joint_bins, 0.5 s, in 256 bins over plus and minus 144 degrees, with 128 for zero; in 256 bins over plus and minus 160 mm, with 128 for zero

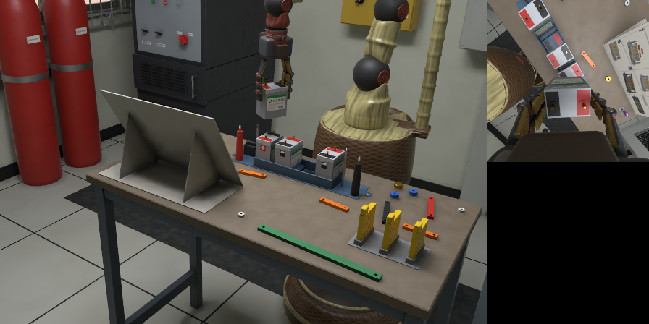R joints 31 -14 24 109 -1 60 -86, 397 -221 240, -1 -2 -100, 82 -57 0, 78. Torso joints 186. Base. Camera 1799 413 713, -80 -42 -42, -47 88 2

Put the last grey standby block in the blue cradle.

113 126 129 131 128 126 121 125 128 128 128 128
